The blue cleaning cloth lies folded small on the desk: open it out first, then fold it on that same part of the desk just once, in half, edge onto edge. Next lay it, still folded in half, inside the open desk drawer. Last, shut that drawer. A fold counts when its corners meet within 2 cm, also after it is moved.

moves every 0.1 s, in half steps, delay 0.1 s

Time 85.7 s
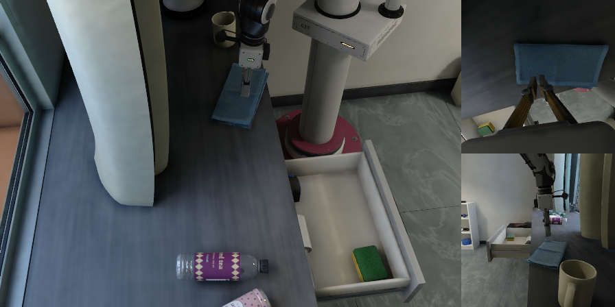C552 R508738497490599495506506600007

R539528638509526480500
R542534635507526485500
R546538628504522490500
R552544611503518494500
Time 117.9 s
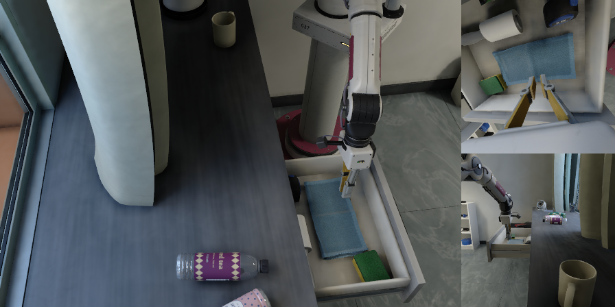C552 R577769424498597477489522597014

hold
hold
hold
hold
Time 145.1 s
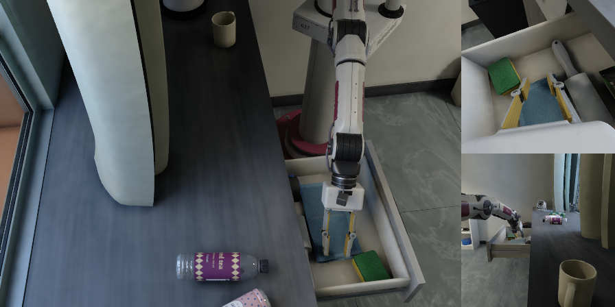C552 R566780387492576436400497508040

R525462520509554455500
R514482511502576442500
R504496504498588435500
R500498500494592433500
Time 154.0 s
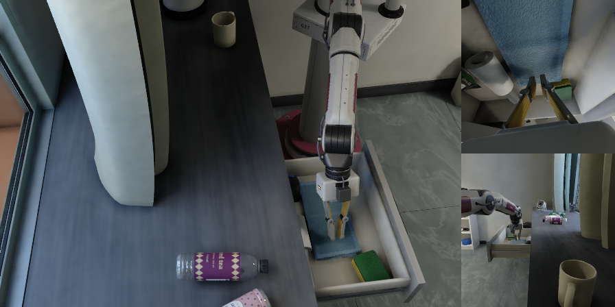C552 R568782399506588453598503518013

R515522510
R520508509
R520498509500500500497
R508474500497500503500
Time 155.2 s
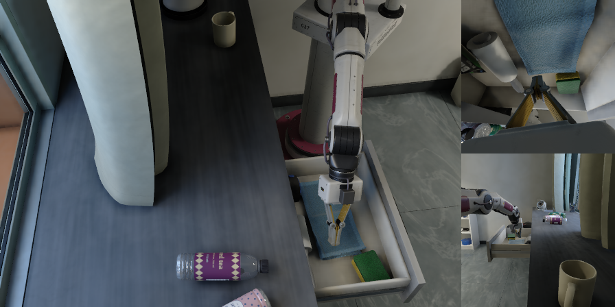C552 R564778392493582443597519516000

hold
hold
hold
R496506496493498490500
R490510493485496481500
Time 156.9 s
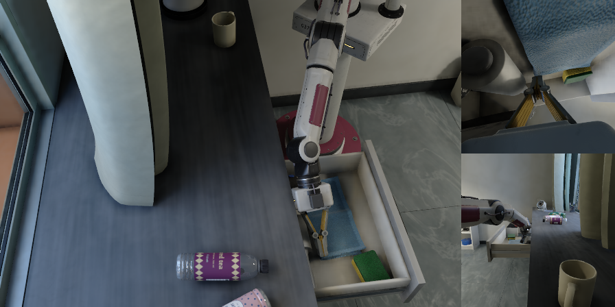C552 R556785387517562424598498520000

R487514501
hold
hold
R496504504
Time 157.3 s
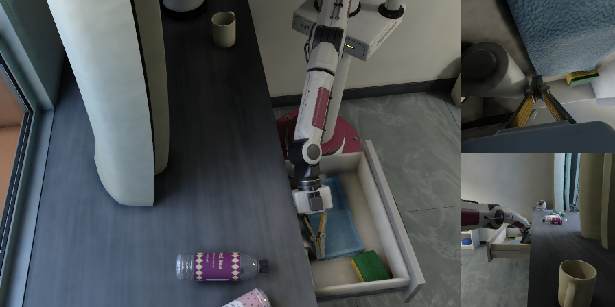C552 R555787386513563424599500517000

hold
hold
hold
hold
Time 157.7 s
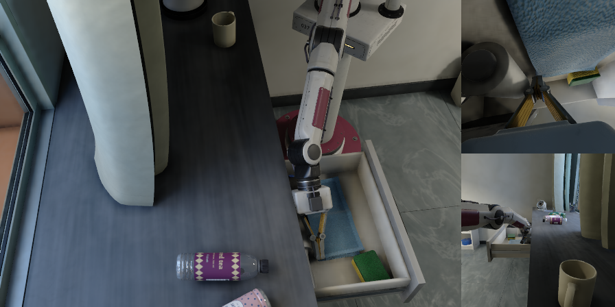C552 R555787386512563424599500516000

R498502507
R504490513503492494500
R511474520506492494500
R517460526507492496500
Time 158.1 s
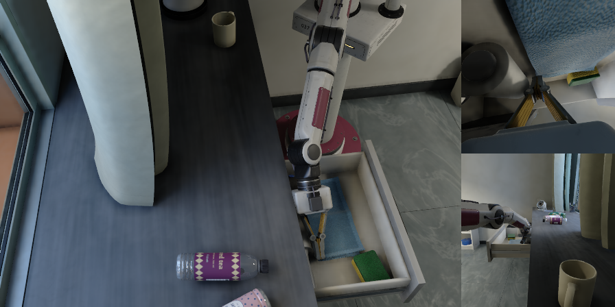C552 R555787387513563424599500517000

R522454529511494500510
R528466540523494503507
R530478551532496507509
R530490563542496509500
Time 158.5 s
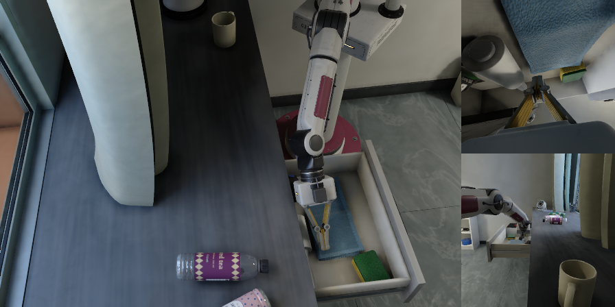C552 R558780391515568429598498519000

R530494571548496512510
R529498573551498512500
R529500575552498513503
R526508575548500515500
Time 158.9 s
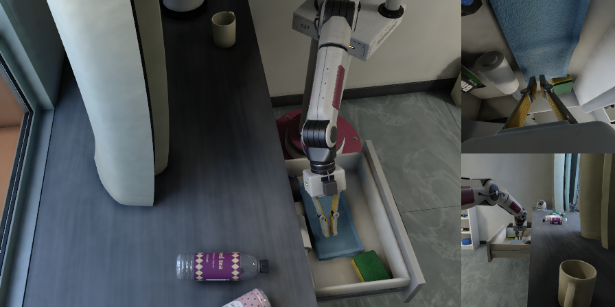C552 R563780401513584447598499521013

R525520574542500515500
R519536562532500510500
R512548547523500506500
R505542531
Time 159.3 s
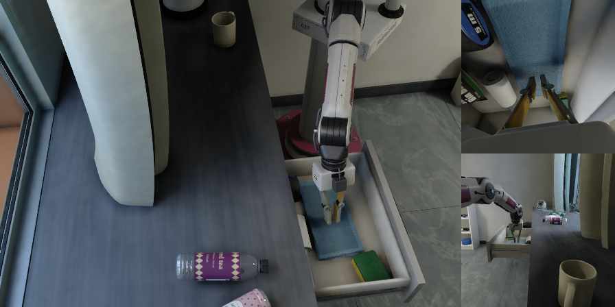C552 R567783412507594467598501521013

R501526521
R500510517503500500500
R498500516503498500497
R503476500499496501500
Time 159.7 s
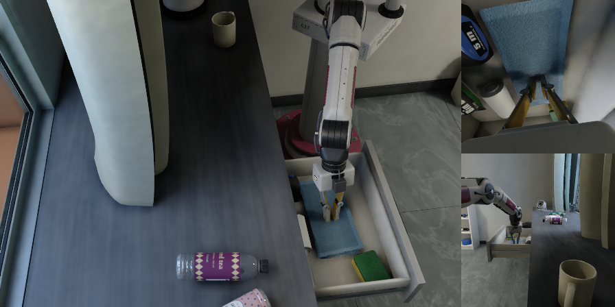C552 R567787415506595470598500521013

R507448482493492507496
R515440452484486513500
R522454428479480521497
R527476413474474525500
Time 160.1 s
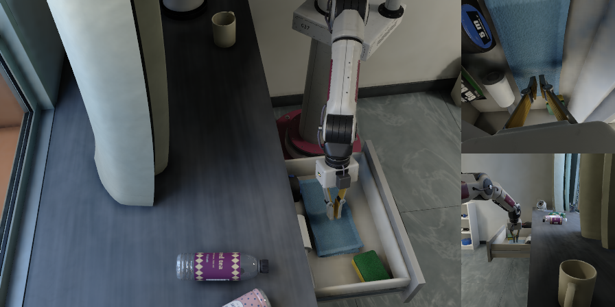C552 R568780413504594466596505526005

R528486406471472528500
R527488410471474525500
R522492422474478522500
R516494445481486515500
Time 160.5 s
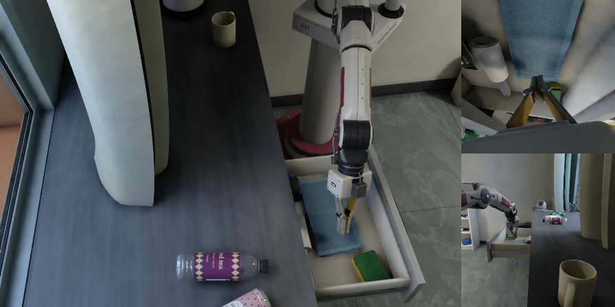C552 R572778399497589454590523537001

hold
hold
hold
hold
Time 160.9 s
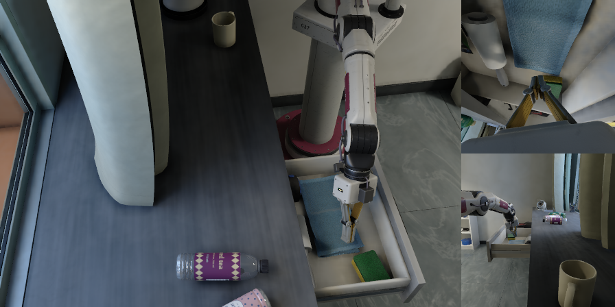C552 R574777393495585448587530540001

hold
R510508499497508491506
R521512496495516483508
R531518495493522476500
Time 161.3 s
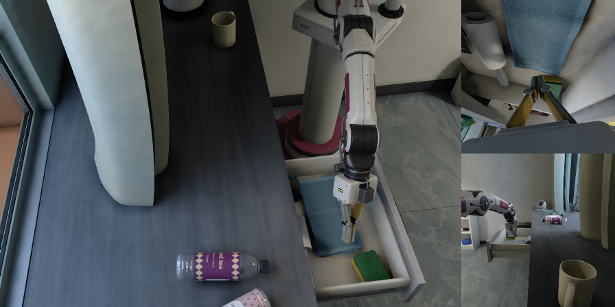C552 R574777393495585448588528538001

R535518493493526473511
R535520493492526472500
R534522495493526473500
R526526495495520480500
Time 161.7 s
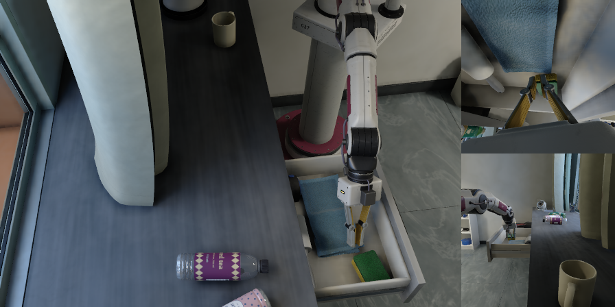C552 R580780392500583445595516525012

R516530496
R506532494
R502528493499500499500
R500522494
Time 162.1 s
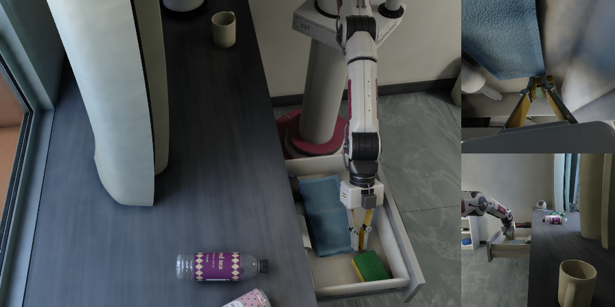C552 R582785392502582443598510518012

R499516496
hold
hold
hold
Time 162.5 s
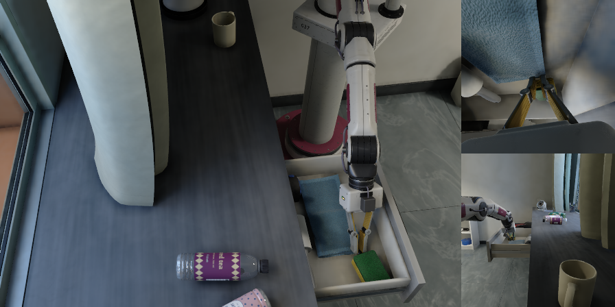C552 R582787391502582443598510518012

hold
R501506501
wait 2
R499504501501500501497
R493484504501496504500
R486462508503492509496
R472452511503486517500
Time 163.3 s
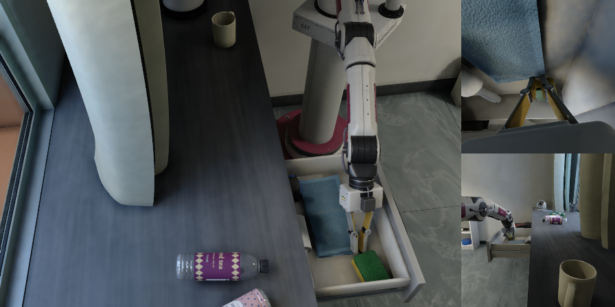C552 R582787391502582443598511518012

R462454509505482523495
R457466508507478527500
R459474507507478527500
R470482507505484520500
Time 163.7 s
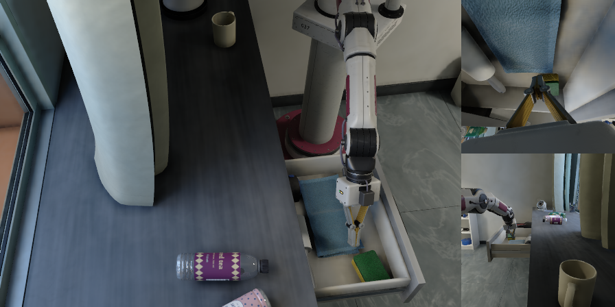C552 R577780392498583444594520527000

hold
R493496501
hold
hold
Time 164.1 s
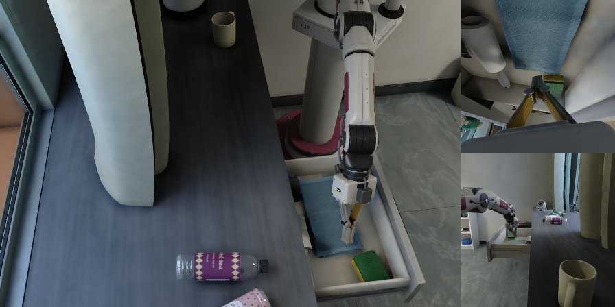C552 R573778393495584446590527534000

hold
hold
R507500513500504497513
R514498528500508494500
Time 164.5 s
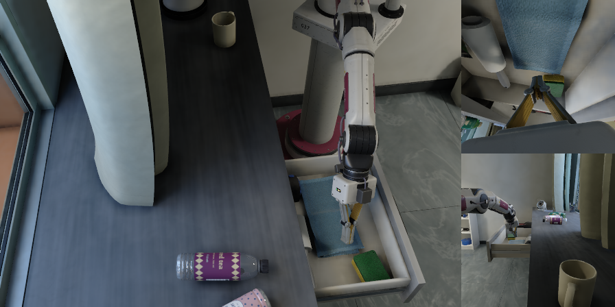C552 R573778393495584446590527534000

R518496541502512493500
R521496547503514492500
R522498551504516490507
R525496557504518487500
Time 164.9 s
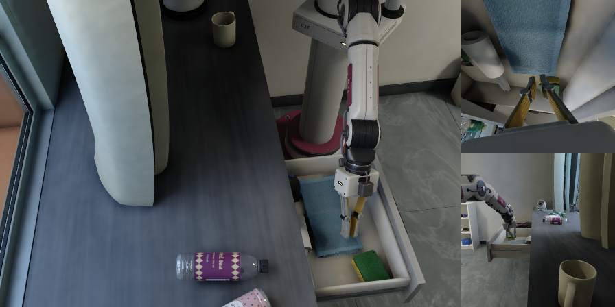C552 R576777399495585447593524528017

R527496565504520487505
R527496565504520487500
R526498561504518487500
R518498541
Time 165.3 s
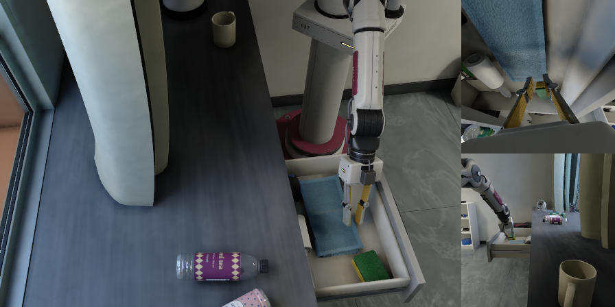C552 R580777408495586449597517519026

hold
hold
hold
hold
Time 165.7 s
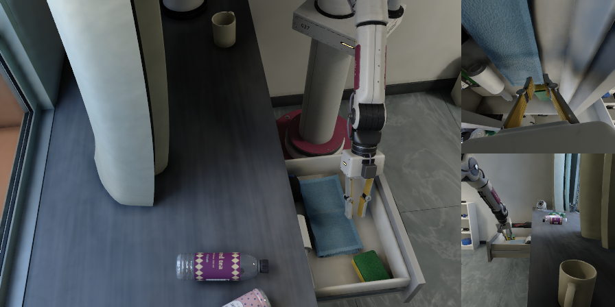C552 R582777412496586450598514515026

R501524496511492503500
R502548493523484506500
R502564490530478507500
R502562493530478507494
R497544494521484505500
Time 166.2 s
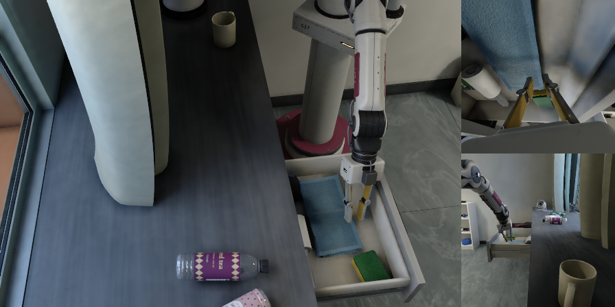C552 R582782411496591458596514523026

R496524496511492503487
R492508497
R490502496500500500476
R487502496
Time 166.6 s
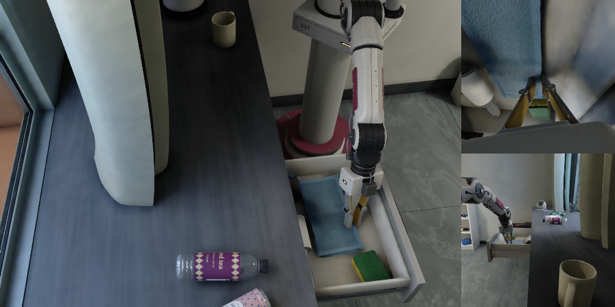C552 R582787410497594466594514530013

R487502496
R489500497
R492494497
R486476497498500507500
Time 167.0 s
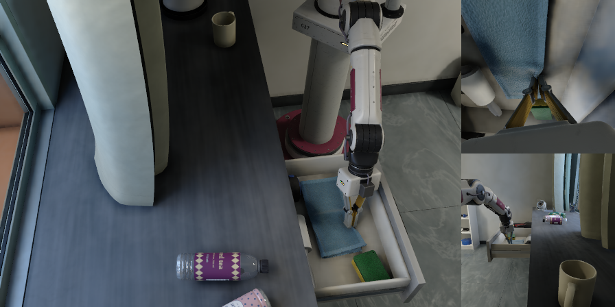C552 R580787410497594466594514530003

R479456495496500513500
R473438495494500520500
R472436497494500520500
R479450498496500516500
